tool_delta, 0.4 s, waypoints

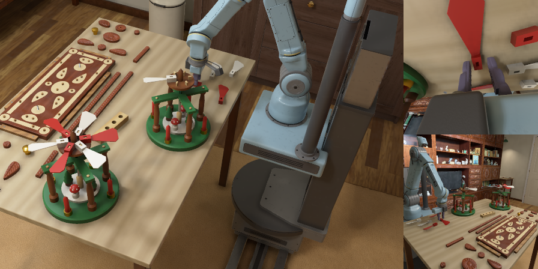R 65 1134 1472, 0 100 0, 30 0 96, 28. Base. Camera 1163, 5 69 72, 100 -8 0

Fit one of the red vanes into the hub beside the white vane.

R499503514500500500500 B500500500
